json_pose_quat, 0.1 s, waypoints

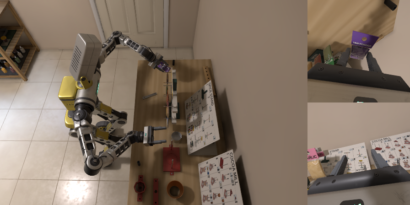R 531 -307 234, 96 -4 26, -4 -100 0, 72. L 552 276 163, 69 -7 -72, 60 62 51, 49. Base. Camera 509 -838 1402, -3 54 -84, 100 0 -4
{"right": {"position": [0.531, -0.307, 0.234], "rotation": [0.013, 0.608, -0.013, 0.794], "gripper": 0.072}, "left": {"position": [0.552, 0.276, 0.163], "rotation": [0.351, 0.418, 0.827, 0.133], "gripper": 0.049}, "base": [0.000, 0.000, 0.000]}

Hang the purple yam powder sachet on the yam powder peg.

{"right": {"rotation": [0.012, 0.611, -0.007, 0.792]}, "left": {"position": [0.532, 0.276, 0.200], "rotation": [0.340, 0.534, 0.748, 0.198], "gripper": 0.047}, "base": [0.000, 0.000, -0.001]}
